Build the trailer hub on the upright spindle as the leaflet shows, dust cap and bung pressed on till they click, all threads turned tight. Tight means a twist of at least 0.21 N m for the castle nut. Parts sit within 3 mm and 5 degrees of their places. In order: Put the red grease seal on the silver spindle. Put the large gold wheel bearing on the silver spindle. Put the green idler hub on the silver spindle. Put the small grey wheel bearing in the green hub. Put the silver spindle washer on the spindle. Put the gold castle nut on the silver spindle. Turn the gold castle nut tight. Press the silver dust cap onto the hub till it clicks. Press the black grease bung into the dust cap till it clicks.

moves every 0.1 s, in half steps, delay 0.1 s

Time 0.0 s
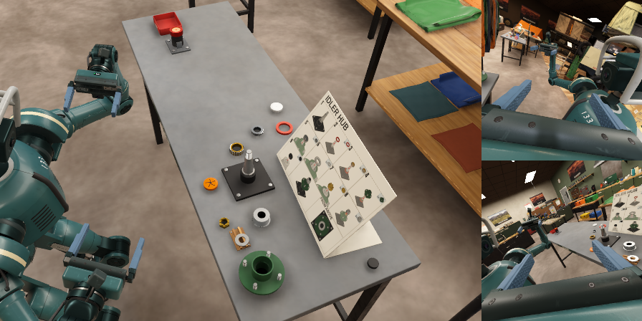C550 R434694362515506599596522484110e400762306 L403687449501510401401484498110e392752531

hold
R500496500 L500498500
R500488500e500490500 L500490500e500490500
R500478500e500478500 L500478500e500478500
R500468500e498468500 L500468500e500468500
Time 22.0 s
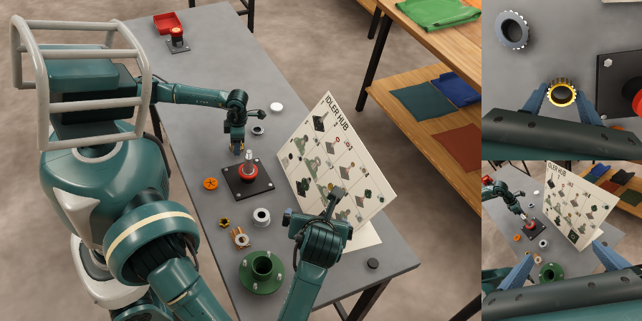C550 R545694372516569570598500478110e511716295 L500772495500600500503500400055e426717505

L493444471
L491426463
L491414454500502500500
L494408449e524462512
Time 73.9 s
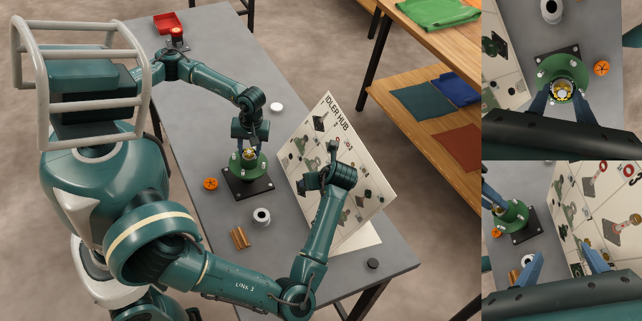C550 R557731425493583556599500513072e529715333 L510742462500600500400500501043e449691505

L500500500500396500500
L500500500500396500500
L500500500500394500500
L500500500500396500500
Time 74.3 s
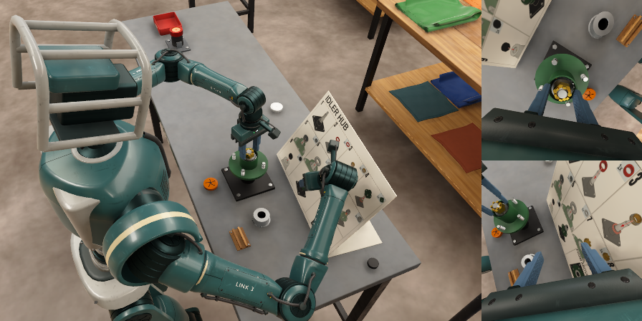C550 R557731425493583556599500513072e529715333 L510742462500600500430500429043e449692505

L500500500500394500500
L500500500500396500500
L500500500500394502500
L500500500500394502500
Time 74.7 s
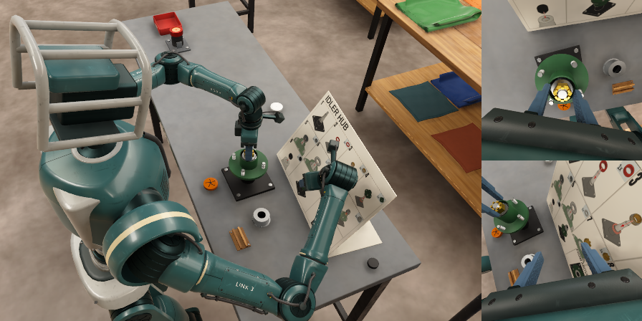C550 R557731425493583556599500513072e529715333 L510742462500600500503500400043e448694504

L500500500502394500500
L500500500502396500500
L500500500500396500500
L500500500500396500500
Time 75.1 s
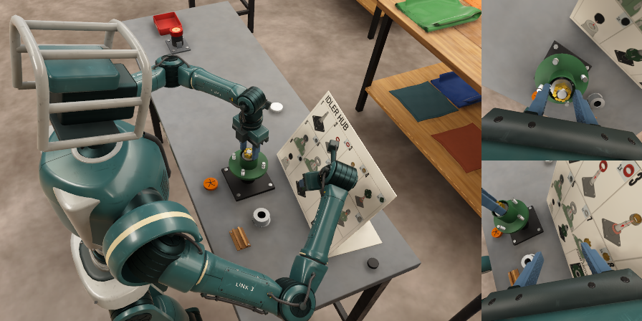C550 R557731425493583556599500514072e529715333 L510742462500600500574500433043e449697503

L500500500500396500500
L500500500500400500500
L500500500500438500500
hold
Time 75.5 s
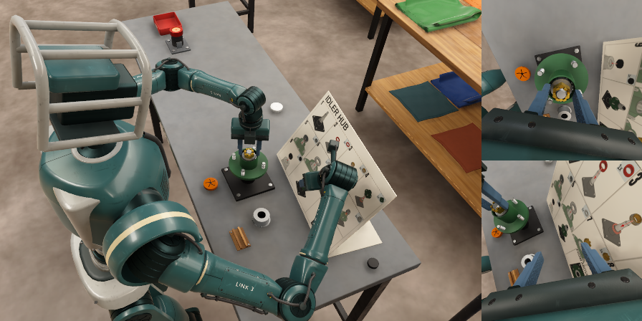C550 R557731425493583556599500514072e529715333 L510742462500600500600500505043e448700503

hold
hold
L500500500500500500460
L500500500500500500460
L500500500500500500460
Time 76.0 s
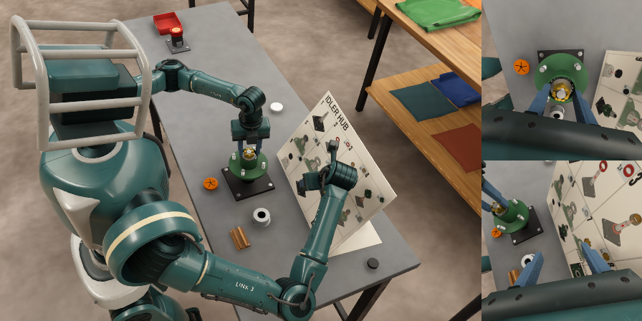C550 R557731425493583556599500513072e529715333 L510742462500600500599500514042e448700502

L500500500500500500467
hold
hold
L502500500500524500500
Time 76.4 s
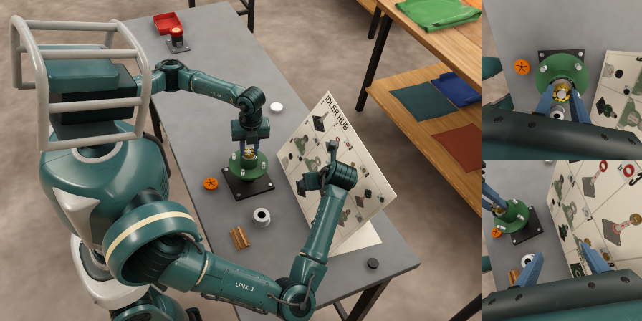C550 R557731425493583556599500514072e529715333 L510742462500600500599500514029e448700502

L502500500500566500500
L502500500500596500500
L502500500500604500500
L500500500500604500500
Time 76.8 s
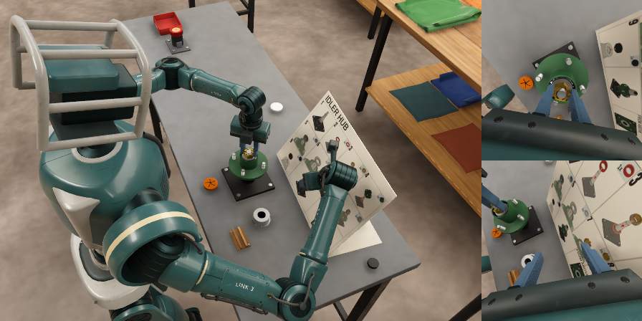C550 R557731425493583556599500514072e529715333 L510742462500600500592500461029e449698503

L500500500500606500500
L500500500500606500500
L500500500500604500500
L500500502500604500500
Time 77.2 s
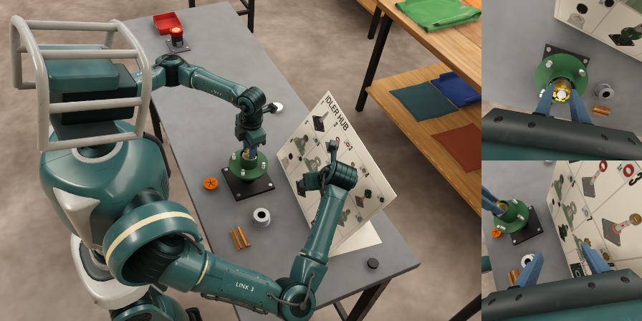C550 R557731425493583556599500513072e529715333 L510742462500600500536500407029e449696504

L500500502500606500500
L500500502500606500500
L500500502498606500500
L500500502498606500500
